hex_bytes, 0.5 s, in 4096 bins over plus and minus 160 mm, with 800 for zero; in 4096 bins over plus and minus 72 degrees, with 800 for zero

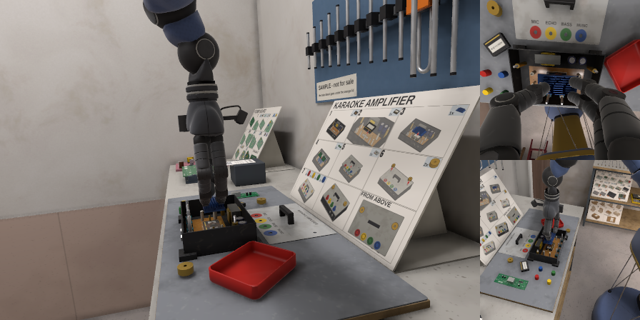R -69 149 575, 0 100 0, 21 1 -98, 34, tips 0 -30 177, 15 26 178, -15 26 178. Base. Camera 252, -1 16 99, 100 7 0

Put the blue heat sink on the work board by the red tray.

B51B8B799800800800E0D800800800800800800800800800800800800
